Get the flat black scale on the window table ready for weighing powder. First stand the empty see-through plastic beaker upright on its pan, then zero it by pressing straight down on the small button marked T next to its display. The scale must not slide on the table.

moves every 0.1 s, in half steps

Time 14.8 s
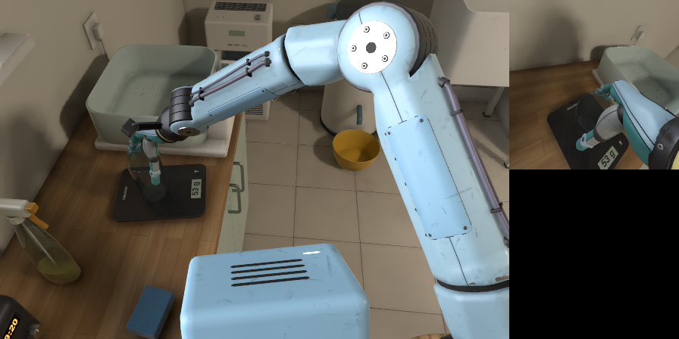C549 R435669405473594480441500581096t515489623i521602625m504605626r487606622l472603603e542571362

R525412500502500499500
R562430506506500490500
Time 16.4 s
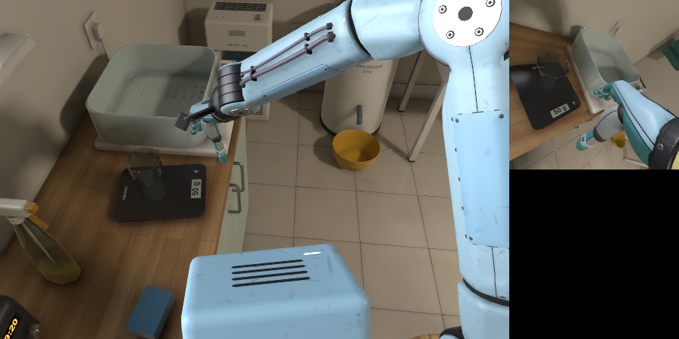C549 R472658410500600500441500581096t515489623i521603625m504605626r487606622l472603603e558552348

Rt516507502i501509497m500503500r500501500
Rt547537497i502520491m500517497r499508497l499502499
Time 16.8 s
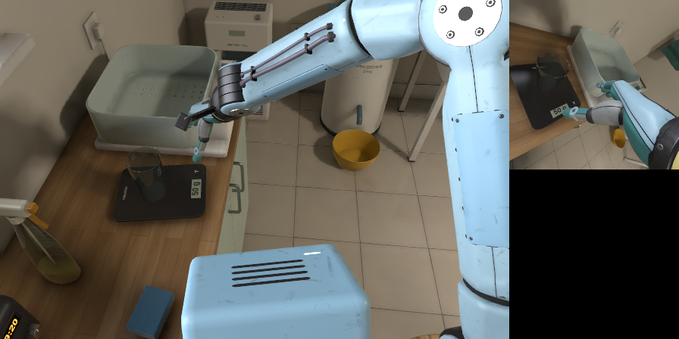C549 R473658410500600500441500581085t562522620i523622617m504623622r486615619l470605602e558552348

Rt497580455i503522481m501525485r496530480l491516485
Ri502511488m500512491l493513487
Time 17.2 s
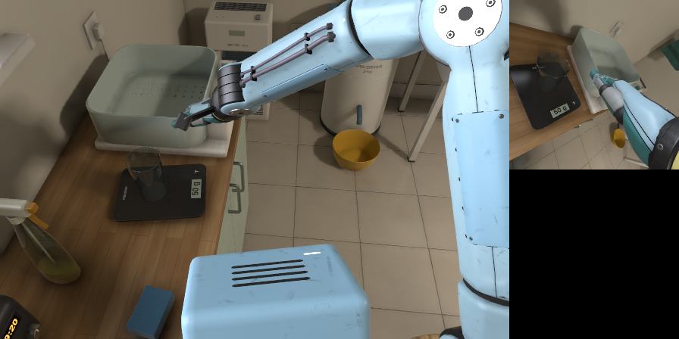C549 R472658410500600500441500581030t562600576i526641601m504650606r483643600l462619590e558552348

Rt493495509i502490509m500450521r501473517l499495503
Rt489487515i503483514m501401502r505420513l505458515
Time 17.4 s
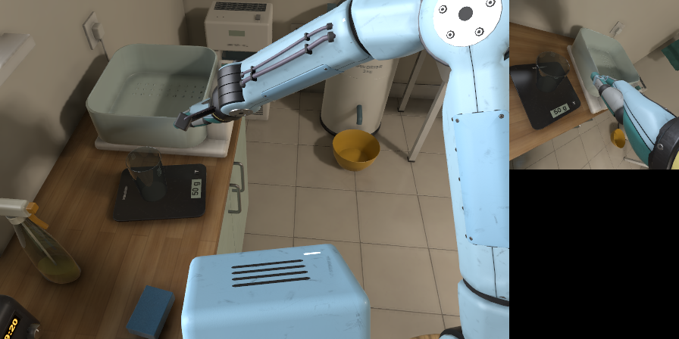C549 R472658410500600500441500581012t555598582i528634607m504617624r484624614l462614595e558552348

Rt482481515i502476516m501405458r507401472l514424493
Rt478483509i501484510m500445443r505431443l515430459
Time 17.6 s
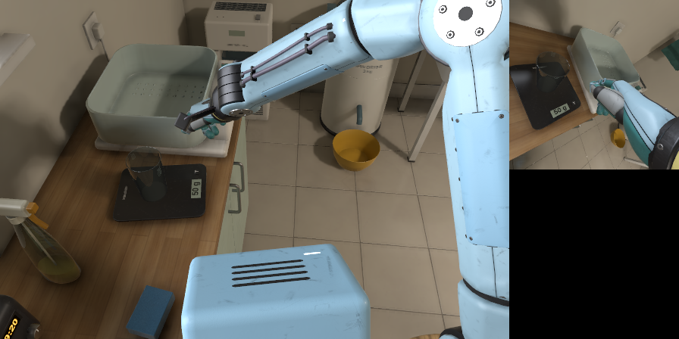C549 R472658410500600500441500581000t547589591i529623615m505553606r488560612l461569605e558552348

Rt485492503i500489506m500487459r502478447l517468452
Rt495496500i500493503l506495473
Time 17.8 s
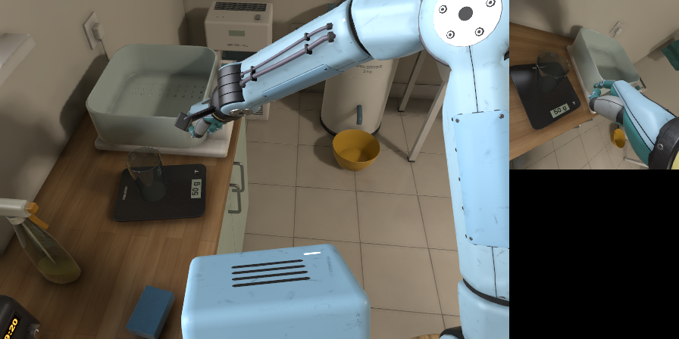C549 R472658410500600500441500581000t533581594i529614620m505540568r490538563l478537561e558552348

Rt500497501m500500494l500500493
R501502497m500501498l500500497
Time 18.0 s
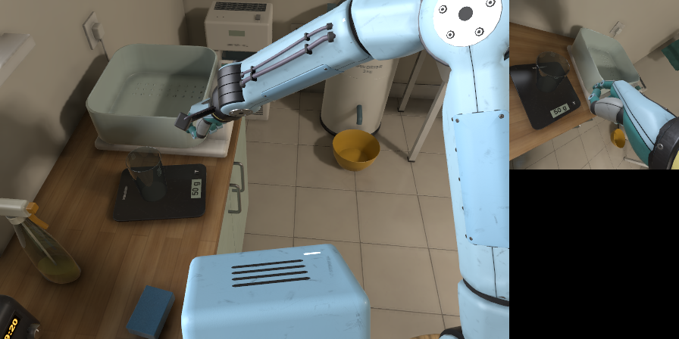C549 R472658410500600500441500581000t533579594i529610621m505540565r490538559l478537558e558552348

R501522497t500498501r500500499
R501546497t500499500
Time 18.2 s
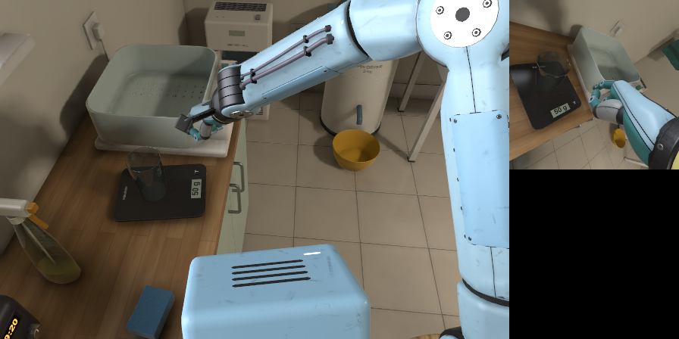C549 R473660410500600500441500581000t533578595i529610621m505540564r490538559l478537556e557552348

R499572498t499500500l500500498
R499588498e449528520
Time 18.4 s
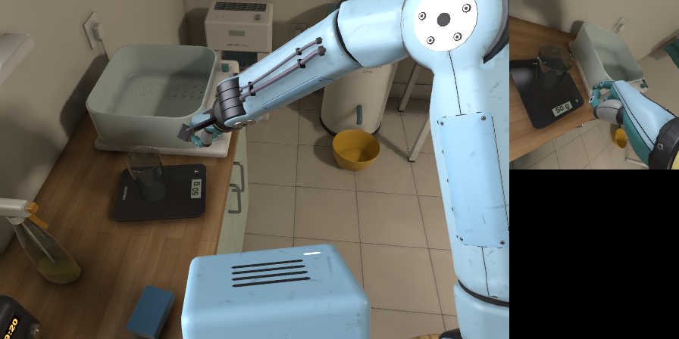C549 R472667410500600500441500581000t533578595i529610621m505541564r490538559l478537555e554554349

R499598498l500501499e453538531
R501602497
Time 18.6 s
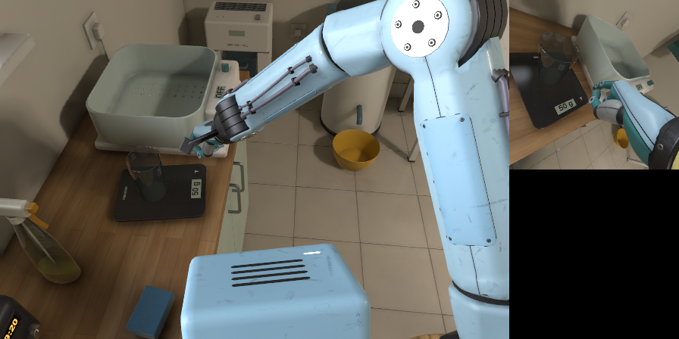C549 R472675410500600500441500581000t532578595i529610621m505541564r490538559l478537555e550556351

R501594497
R500580496
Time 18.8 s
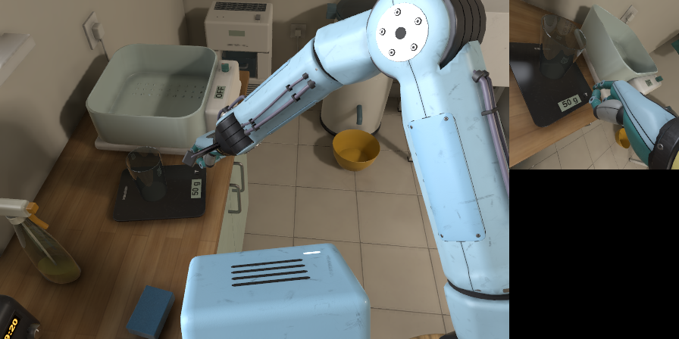C549 R472684410501600500441501581000t532578595i529610621m505541564r490538559l478538555e548561355

R499562498
R499548498
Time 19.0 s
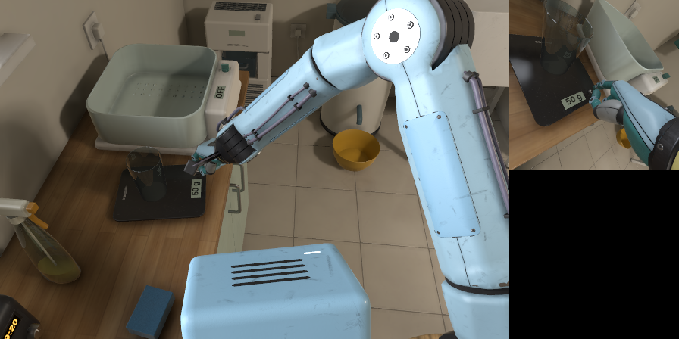C549 R472689409500600500441500580000t532578595i529610621m505541564r490538559l478538555e548565360

R500540500
R502534499
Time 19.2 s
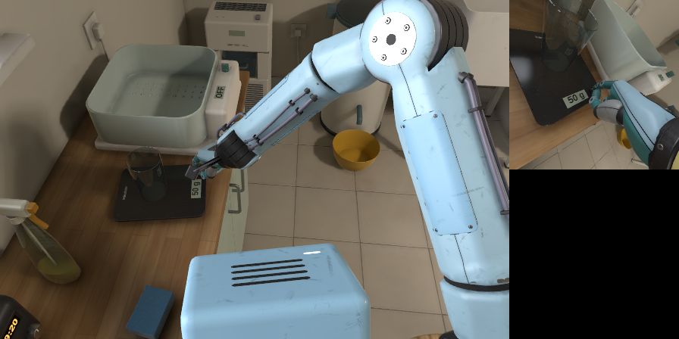C549 R472692410500600500441500581000t532578595i529610621m505541564r490538559l478538555e548568363

R501522497
hold
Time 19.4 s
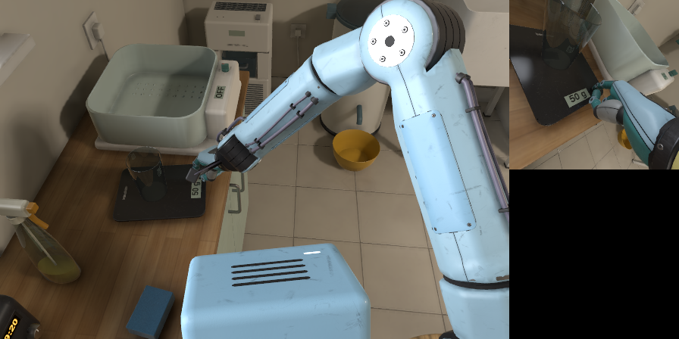C549 R472694409500600500441500581000t532578595i529610621m505541564r490538559l478538555e549570365

R501504497
hold
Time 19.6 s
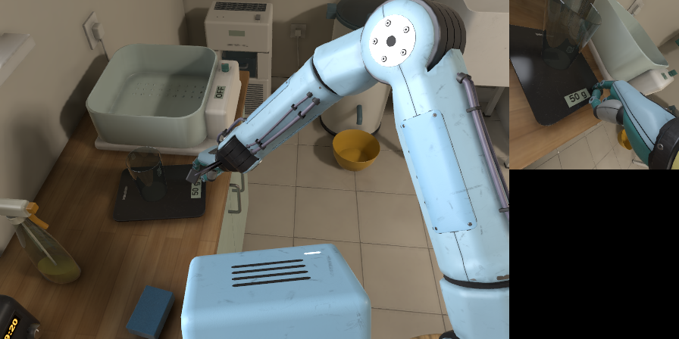C549 R472694410500600501441499581000t532578595i529610621m505541564r490538559l478538555e549571365

Ri499500500
hold
R501490497
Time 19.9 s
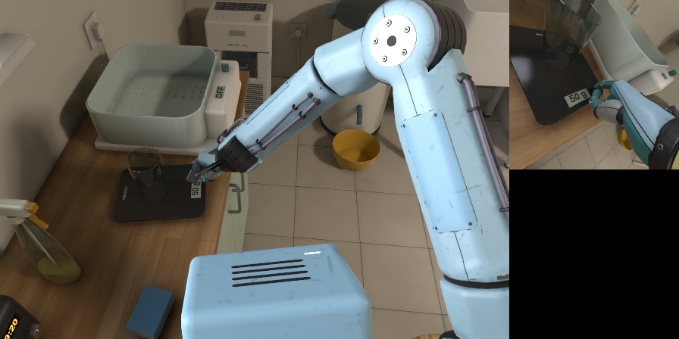C549 R472694409499600501441499580000t532578595i529610621m505541564r490538559l478538555e550571365

R502468499e490470472
R501438497i500499500e486448448
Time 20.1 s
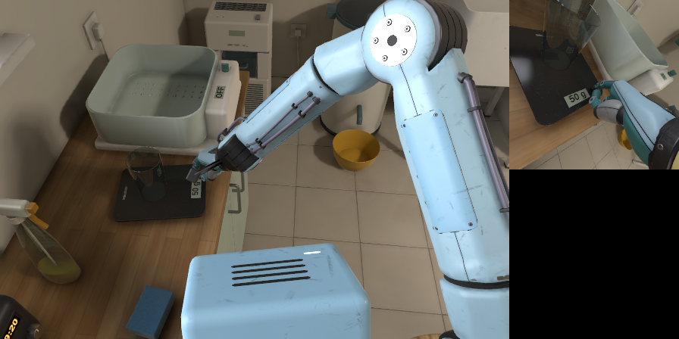C549 R472693409500600500441500581000t532578595i528610621m505541564r490538559l478538555e549570364

R501410497e484428427
R505388493e491416410
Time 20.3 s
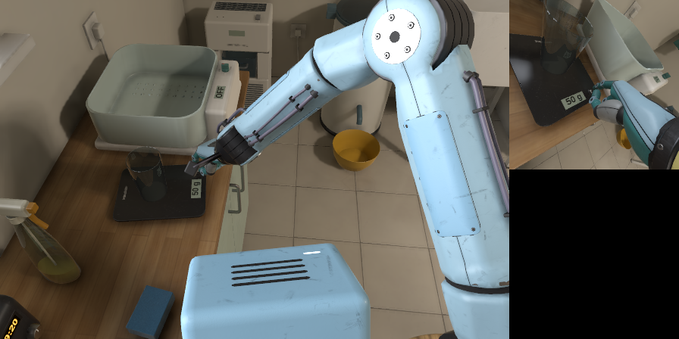C549 R472686409500600500441500581000t532578595i528609621m505541564r490538559l478538555e548564359

R512372485i500501500
R520368474
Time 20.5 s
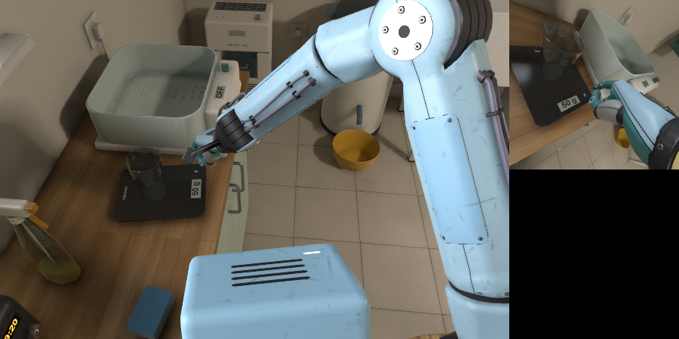C549 R473676409500600500441500581000t532578595i529610621m505541564r490538559l478538555e548557351

R530370462
R535384455
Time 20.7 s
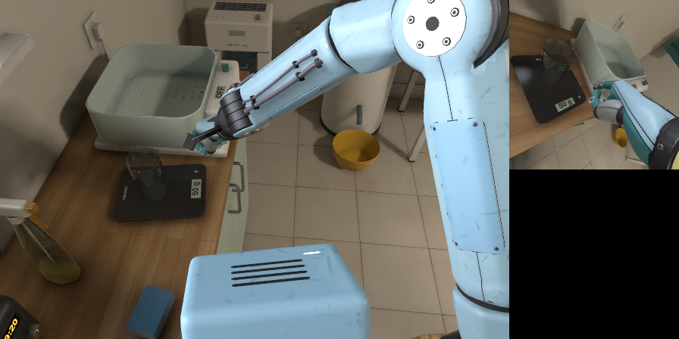C549 R475665406500600500441500581000t532578595i529610621m505541564r490538559l478538555e552550344

R537398454
R532418458
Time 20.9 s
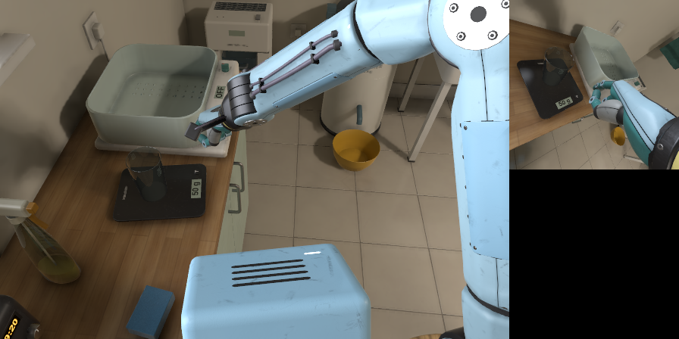C549 R478656403500600501441499581000t532578595i529610621m505541564r490538559l478538555e557545338

R527436465
R519458476
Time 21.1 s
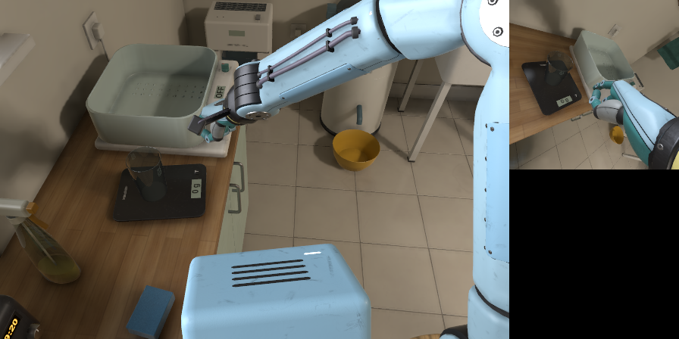C549 R481650399500600500441500581000t532578595i529610621m505541564r490538559l478538555e562542334

R510476485
hold
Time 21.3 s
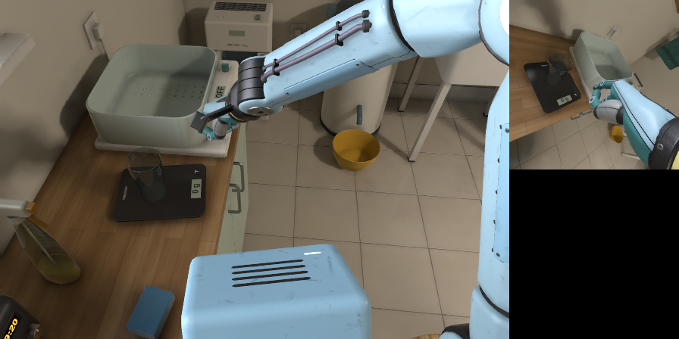C549 R482648398500600500441500581000t532578595i529610621m505541564r490538559l478538555e563541332

hold
hold
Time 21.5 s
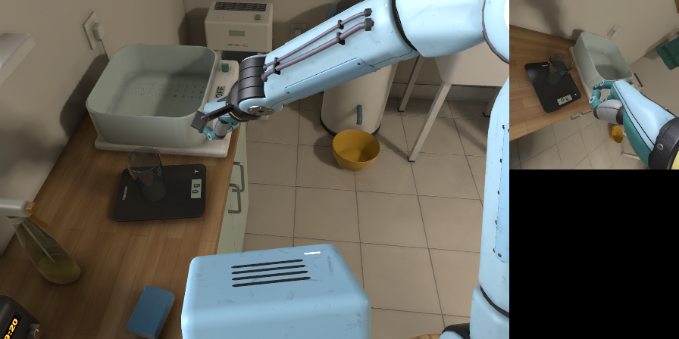C549 R482647398500600500441500580000t532578595i529610621m505541564r490538559l478538555e564541331

hold
Rt500493508i499499501m500499504r500499501
Rt497473523i496498502m500500523r500496512l501497505
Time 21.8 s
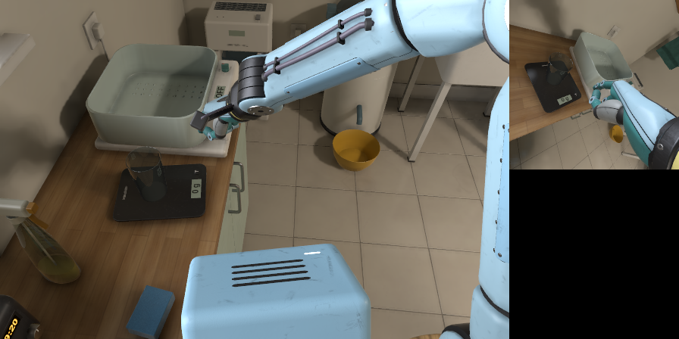C549 R482648398500600500441500581000t532578595i529610621m505540564r490538559l478538555e564541332

Rt490439531i494497502m499526552r499508544l501497526
Rt486429521i494496502m499559554r497545561l498520549
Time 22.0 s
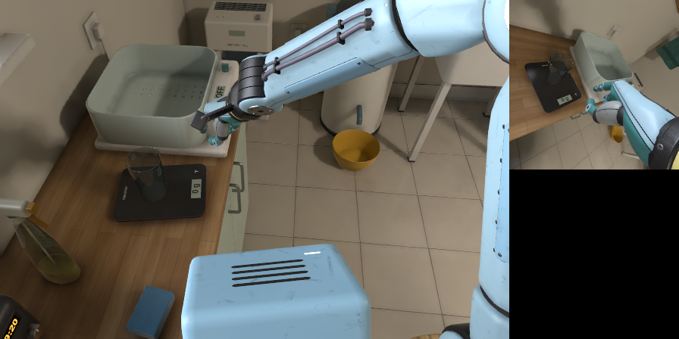C549 R482648398500600500441500581009t530551618i525609623m505542592r490533577l479533564e564541332

Rt486439505r497570546l493561543
Rt491464496m500535508r499560517l493563521
